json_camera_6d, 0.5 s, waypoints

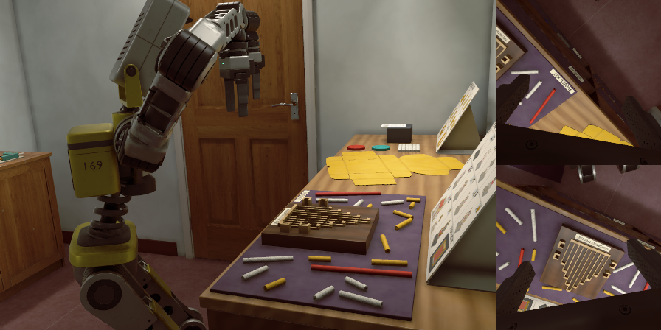R -26 -132 1110, 6 97 23, -26 -21 94, 110. L 9 -213 1412, 6 97 23, -26 -20 94, 110. Base. Camera 457, -6 -97 -23
{"right": {"position": [-0.026, -0.132, 1.110], "rotation": [-0.964, 0.118, -0.239, -0.259, -0.207, 0.943], "gripper": 0.110}, "left": {"position": [0.009, -0.213, 1.412], "rotation": [-0.963, 0.119, -0.240, -0.260, -0.204, 0.944], "gripper": 0.110}, "base": [0.000, 0.000, 0.000]}

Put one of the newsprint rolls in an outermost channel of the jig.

{"right": {"position": [-0.027, -0.133, 1.110], "rotation": [-0.964, 0.119, -0.239, -0.259, -0.207, 0.943], "gripper": 0.110}, "left": {"position": [0.009, -0.213, 1.412], "rotation": [-0.964, 0.119, -0.240, -0.260, -0.205, 0.944], "gripper": 0.110}, "base": [0.070, 0.006, 0.170]}
